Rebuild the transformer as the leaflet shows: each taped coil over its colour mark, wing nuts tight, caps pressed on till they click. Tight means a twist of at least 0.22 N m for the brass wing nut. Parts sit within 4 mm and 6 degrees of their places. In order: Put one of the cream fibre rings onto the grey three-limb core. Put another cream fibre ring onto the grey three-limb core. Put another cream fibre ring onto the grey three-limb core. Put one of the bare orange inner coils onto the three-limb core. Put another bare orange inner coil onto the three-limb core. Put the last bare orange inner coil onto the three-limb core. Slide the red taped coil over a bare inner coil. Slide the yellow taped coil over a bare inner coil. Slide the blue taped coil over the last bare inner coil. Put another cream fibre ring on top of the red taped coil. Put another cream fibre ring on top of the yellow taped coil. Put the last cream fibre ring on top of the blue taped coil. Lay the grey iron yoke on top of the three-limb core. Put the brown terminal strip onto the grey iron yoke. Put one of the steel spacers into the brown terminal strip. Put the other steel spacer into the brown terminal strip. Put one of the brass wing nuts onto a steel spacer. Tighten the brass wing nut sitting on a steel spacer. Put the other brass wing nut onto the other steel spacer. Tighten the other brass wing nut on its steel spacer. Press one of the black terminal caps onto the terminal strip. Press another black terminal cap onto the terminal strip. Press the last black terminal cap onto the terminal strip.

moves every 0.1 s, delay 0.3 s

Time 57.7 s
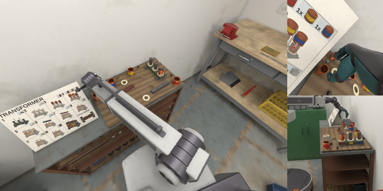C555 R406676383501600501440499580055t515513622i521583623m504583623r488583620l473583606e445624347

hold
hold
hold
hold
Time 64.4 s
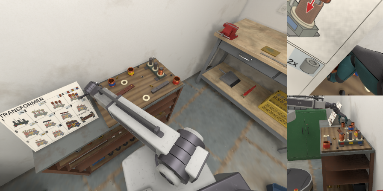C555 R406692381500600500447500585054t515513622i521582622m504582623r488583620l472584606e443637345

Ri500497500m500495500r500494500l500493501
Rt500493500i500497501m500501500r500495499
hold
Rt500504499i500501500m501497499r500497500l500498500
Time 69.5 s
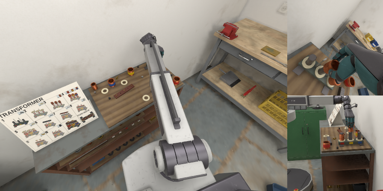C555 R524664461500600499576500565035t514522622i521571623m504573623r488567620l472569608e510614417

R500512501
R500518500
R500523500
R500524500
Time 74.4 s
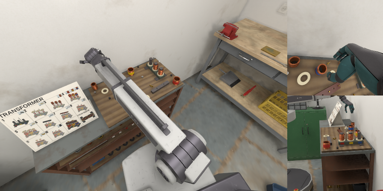C555 R422656411501600500493500600053t515513622i521581623m504582623r488582620l472583606e445607366

R468531498500487501500
R479530500500488501500
R489524501499490501500
R495518501499493501500
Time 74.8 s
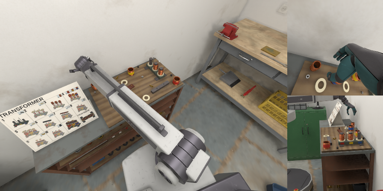C555 R402668407501600501471500596053t515513622i521581623m504582623r488582620l472583606e432617366

R499510501
hold
hold
R501500501500500500500
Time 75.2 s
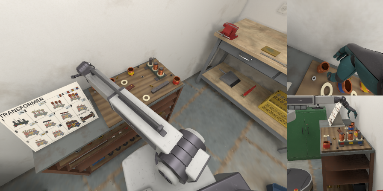C555 R398676407500600500461500592053t515513622i521581623m504582623r488582620l472583606e431624367

hold
R501500501
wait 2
R499509501
R497518501
R495524501
R495525501
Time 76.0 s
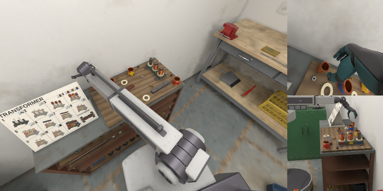C555 R398677407500600500461500592053t515513622i521581623m504582623r488582620l472583606e431625367

R497522501
R499516501
R501512501
R501508501
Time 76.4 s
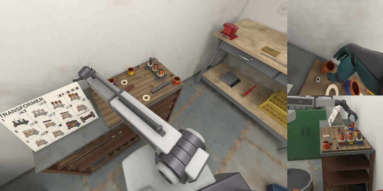C555 R396687407500600500461500592053t515513622i521581623m504582623r488582620l472583606e429634367

hold
hold
hold
Rt500504500i500495500m501496500r500497500
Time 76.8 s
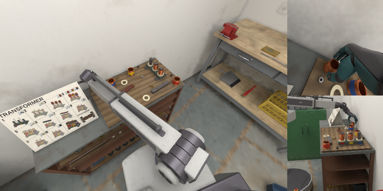C555 R396692407500600500461500592053t515513622i521581623m504582623r488582620l472583606e429638368

Rt500507500i500492500m500492500r500493500l500497501
Rt500510500i500489500m500489500r500490500l500493501
Rt500509500i500495500m500494500r500489500l500491502
Ri500496500m500499500r500495500l500490501
R501501500t500497499i500499500m500498499r500495500l500492501
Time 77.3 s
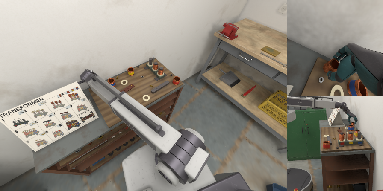C555 R396692407500600500461500592041t515519622i521574623m504575623r488576620l472581607e429638368

Rt501504498i500495499m500495498
Rt501511497i499491499m500493498
Rt501514497
Rt501517496i499490499m501492499r500499500l500499500
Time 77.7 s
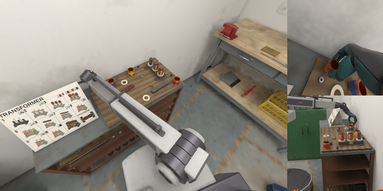C555 R396692407500600500461500592038t515520622i521572623m504573623r488568620l472570608e429638367

Rm501491499r500496500l500496500
Rt501517496i500489498l500495500
Rm500491498
R501495501500501500500r500498500
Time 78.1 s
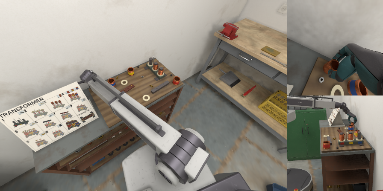C555 R396692407500600500461500592035t515521622i521570623m504572623r488566620l472568608e429638367

R502486501500502500500
R508477505500507500500
R520471512500514500500
R533471519500518500500
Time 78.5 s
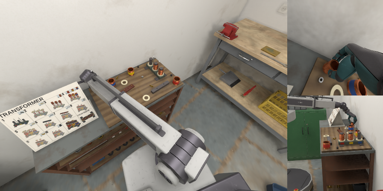C555 R396690407500600500463500593035t515520622i521570623m504571624r488563620l472564608e429635367

R545474525500518500500
R551478529500516500500
R554481530500515500500
R554483531500514499500
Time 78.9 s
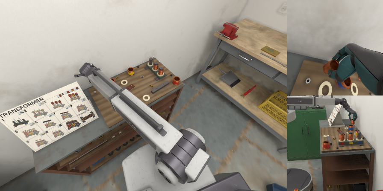C555 R409678415499600500486500599035t515520622i521570623m504571624r488563620l472564608e435625371

R554485531500512499500
R555487531500512499500
R556488532500512499500
R555488532500511500500
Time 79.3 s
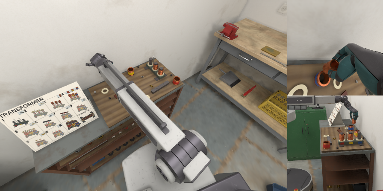C555 R432670429499600500507500600035t515520622i521569623m504571624r488563620l472564608e450619382

R555489531501511500500
R555491531501511499500
R555491531500512499500
R556491531500512500500
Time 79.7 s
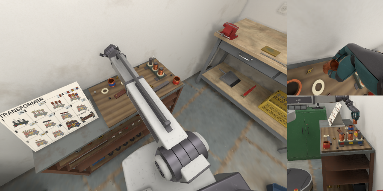C555 R457665443499600500525500597035t515520622i521569623m504571624r488563620l472564608e467615394

R556492532500512500500
R555493531500513499500
R555494531500514499500
R554496531501515499500
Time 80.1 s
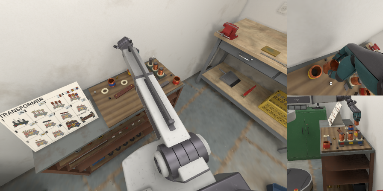C555 R481662457499600500542501591035t515520622i521569623m504571624r488563620l472564608e483612408

R551498529501516499500
R543500524500517499500
R531502518500517500500
R518504511500514500500
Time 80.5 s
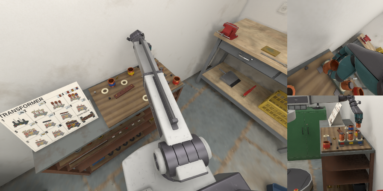C555 R504660471500600500561500579035t515520622i521569623m504571624r488563620l472564608e497610423

R508507505500508499500
R502507501500503499500
R500503500
hold
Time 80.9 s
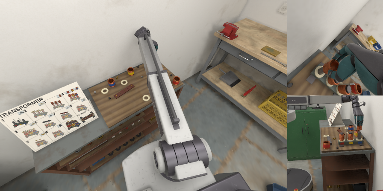C555 R513663477500600500576500565035t515520622i521569623m504571624r488563620l472564608e501612432

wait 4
R500500500t500518495
hold
hold
hold
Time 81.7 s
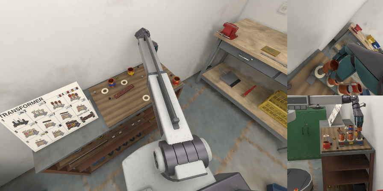C555 R513664477500600500576500564035t515520622i521569623m504571624r488563620l472564608e500613432

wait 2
R500498500
hold
R500499500
hold
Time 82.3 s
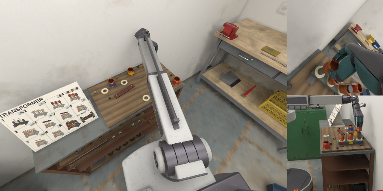C555 R513663477500600500576500564035t515520622i521569623m504571624r488563620l472564608e500613432

hold
R501503500
R502507501
R502507501
R501507500
R500511500
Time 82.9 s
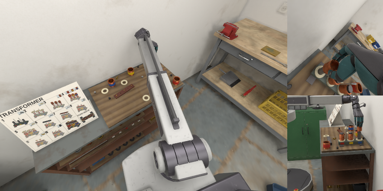C555 R513665477500600500576500564035t515520622i521569623m504571624r488563620l472564608e501614432

R500517500
R500523500
R500524501
R500521501
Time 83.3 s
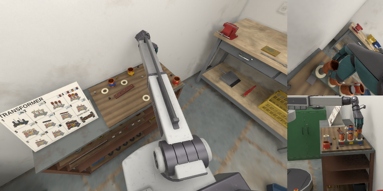C555 R514669477500600500576500565035t515520622i521569623m504571624r488563620l472564608e501619432

R500516500
R500511500
R500507500
R501503500
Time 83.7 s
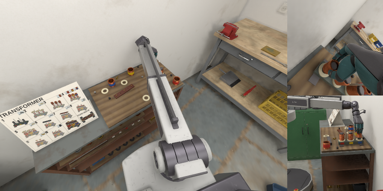C555 R514679477500600500576500564035t515520622i521569623m504571624r488563620l472564608e501628432

hold
hold
hold
Rt501509498i500495499m500495498
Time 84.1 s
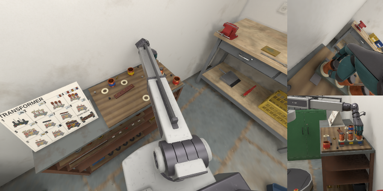C555 R514682477500600500576500565035t515520622i521569623m504571624r488563620l472564608e501629432

R500499500t500501500i500501500m500501500
Rt500499500r500501500l500501500
R500497500m500501500
R501489498t500499500i500501500m500501500r500502500l500502500
R504482493m500501500r500502500l500502500
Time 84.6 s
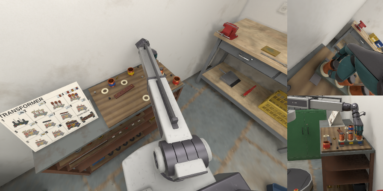C555 R514682477500600500576500564037t515519622i521571623m503572624r488563620l472564608e501629432

R513482478500501500500t500495500i500505500m500505500r500506500l501505500
R522486463t500493500i500509500m500509499r500511500l501510499
R530490454500501500500t500491500i500511500m500511499r500512500l501512499
R535493451t500491500i500511500m501511499r500515500l500514498
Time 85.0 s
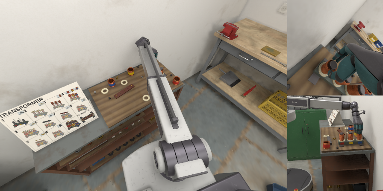C555 R516676472500600500577500564041t515518622i521573623m503574624r488566620l472567608e503624428

R537496451t500491500i500510500m501509500r500514500l500515496
R541498452t500495500r500513499
R544500455499501500500t500498500m500503500l499507498
R545501459l499503499
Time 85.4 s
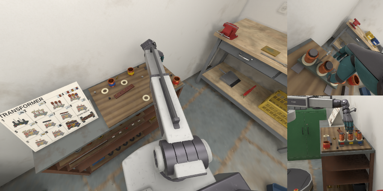C555 R529672454500600501577500563062t515508622i521585623m504586623r488580620l473581607e516621406

R546502464499501500500r500501500
R546504469
R541506478500501499500
R534507486500501499500
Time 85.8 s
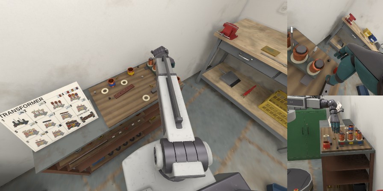C555 R549672435499600501578500563070t515505622i522589623m504590623r488590619l472590604e534621388

R524508493
R514509497
R507506500
R502502501500501500500
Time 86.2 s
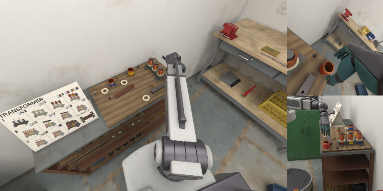C555 R566675426499600501578500562070t515505622i521589623m504590623r488591619l472591604e546623381

hold
hold
hold
hold
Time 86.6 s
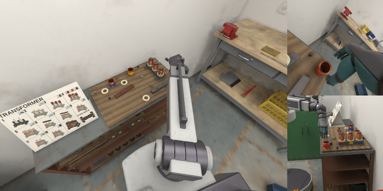C555 R569677426499600501579500561070t515505622i521589623m504590623r488591619l472591604e547624381

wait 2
R499508502
R498518504499500499500
R497523505
R497525505
R498521504
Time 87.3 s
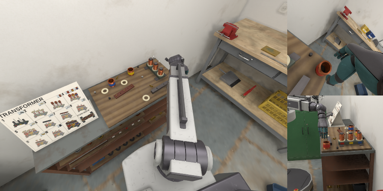C555 R569679426500600500579500561070t515505622i521589623m504590623r488591619l472591604e547628382

R500516502
R500511500
R500508500
R500504501
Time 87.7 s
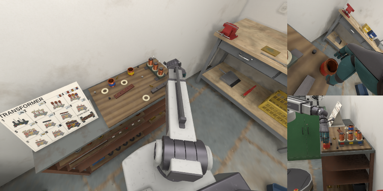C555 R568689428500600500579500561070t515505622i521589623m504590623r488591619l472591604e546635384

hold
hold
Rt500502500i500498500m500498500r500498500l500499501
Rt500506500i500495500m500495500r500494500l500496501
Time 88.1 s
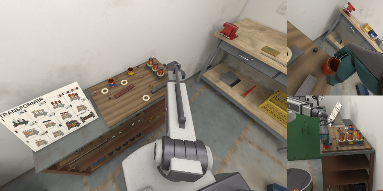C555 R568692428500600500579500561070t515505622i521589623m504590623r488591619l472591604e546637384

Rt500509500i500492500m500491500r500491500l500493502
Rt500511500i500490500m500490500r500489500l500491503
Ri500493500m500495500r500495500
Rt501500500i500494500r500495500l501494501
Rt500501499i499497500r500496500
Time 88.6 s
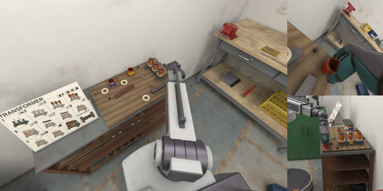C555 R568692428500600500579500561055t515512622i521582623m504582623r488582619l472584606e546637384

Rt501509498i499493500m500496499
Rt501516498i499491500m500495499
Rt501515498
Rt501517497i500487499m500492499r500498500l500497501
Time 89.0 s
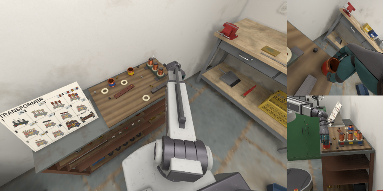C555 R568692428500600500579500561053t515513622i521580623m504581623r488576619l473578607e546637384

Rr500496500l500496501
Rm500491499
R500499500t500517497
R499491500
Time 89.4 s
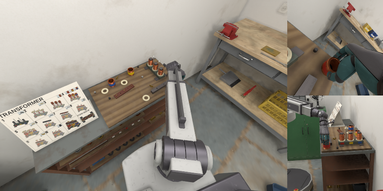C555 R568692428500600500579500561051t515514622i521579623m504581623r488574619l473576607e546637384

R497481502500499500500
R491470506
R483462510
R475457515500499500500
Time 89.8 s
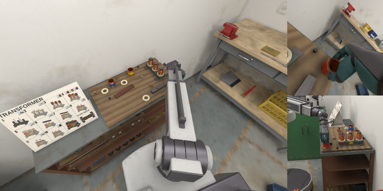C555 R567688428500600500579500562050t515514622i522578623m504580623r487573619l473574608e546634384

R468455518
R465455520
R464456521500499500500
R463458522
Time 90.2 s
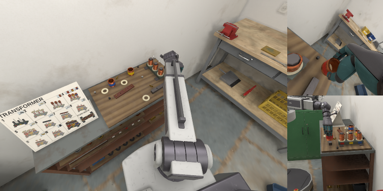C555 R557670433500600500578500562050t515514622i522577623m504580623r487573619l473574608e537619389

R464464521500499500500
R470482517
R479503512500499501500
R489520507
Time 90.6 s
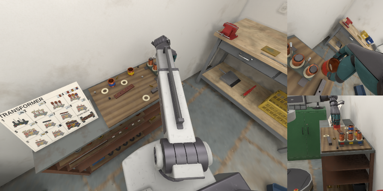C555 R540652442501600500577499563050t515514622i522577623m504580623r487573619l473574608e524604397

R497528503500499500500
R500524500
R501516500
R500508500
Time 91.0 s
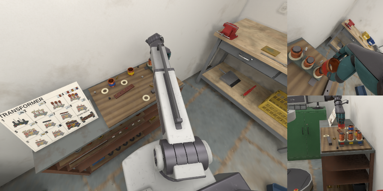C555 R534659446501600500577500564050t515514622i522577623m504580623r487573619l473574608e519609401

R500502500
Rt499518496i499490499m501493499r500498500
hold
hold
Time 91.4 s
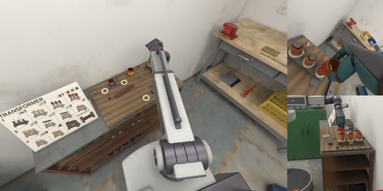C555 R534664445500600500577500564050t515514622i522577623m504580623r487573619l473574608e519613400

hold
Rr501497499
hold
hold
R501500501
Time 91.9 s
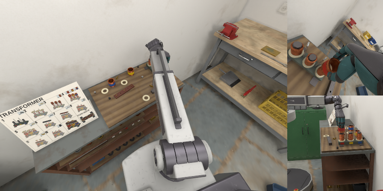C555 R534663445500600500577500564050t514514622i521578623m504580623r487573620l473574608e519613400

R501502501
R501504501
R501504500t501517497r500498500
R500504500
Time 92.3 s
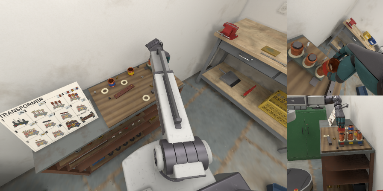C555 R535664445500600500577500564050t514514622i521578623m504580623r488573619l473574608e519614400

R500504500
R500504501
R500504501
R500505500
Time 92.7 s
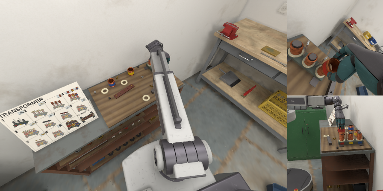C555 R535666445500600500577500564050t514514622i521578623m504580623r487573620l473574608e519616400

R500505500
R500504500
R500503500
R500502500
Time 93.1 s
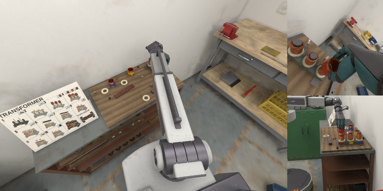C555 R535669445500600500577500564050t514514622i521578623m504580623r487573620l473574608e519618400

hold
hold
R501499501
Rt502517497r500497499
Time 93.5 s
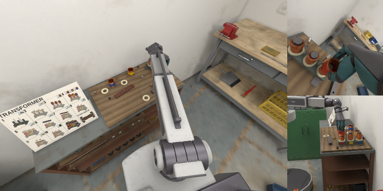C555 R535670445500600500577500564050t514514622i521578623m504580623r487573620l473574608e519619400

R500499500
R500500500
R500507500
R500515500r501499500
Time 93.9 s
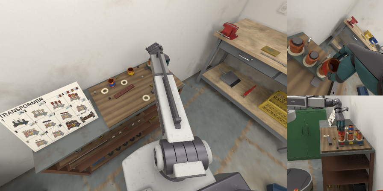C555 R535670446500600500577500564050t515514622i521578623m504580623r487572619l473574608e519619400

R500518500
R500517501
R500513501
R500509500
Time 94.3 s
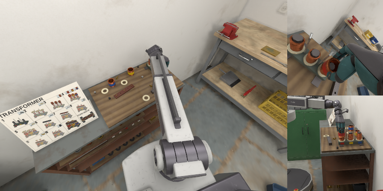C555 R535676445500600500577500564050t516514622i521578623m504580623r488572619l473574608e519624400

R500506500
R500505500
hold
Rt499517496
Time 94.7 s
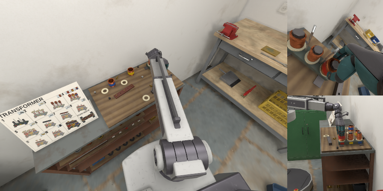C555 R535681446500600500577500564050t516514622i521578623m504580623r488572619l473574608e519628401

hold
hold
Rt499508499i499494500m500496499r500499500
Rt500499500i500499500m500499500r500499500
Ri500500499m500501500r500501500l500501500
